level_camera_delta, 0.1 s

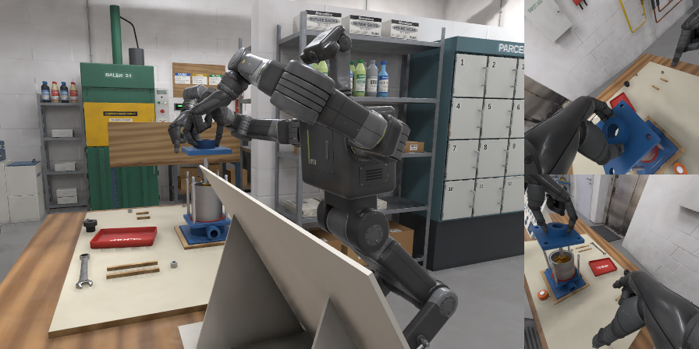R -240 112 1218, 26 94 -22, -63 0 -78, 65, tips 15 -8 124, 15 100 126, 6 44 74, -10 41 66, -22 39 60. L -149 74 982, -1 100 5, 99 0 17, 39, tips 15 -19 124, 24 -73 126, 6 -73 125, -10 -43 56, -22 -42 51. Base. Camera 343, 0 16 99, 100 -1 0

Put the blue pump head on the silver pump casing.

R500500500500500500500t500501500i500501499m500500500r500500500l500500500 L500508500499500501485t503469491i498519495m500515495r500500500l500500500 B500500500
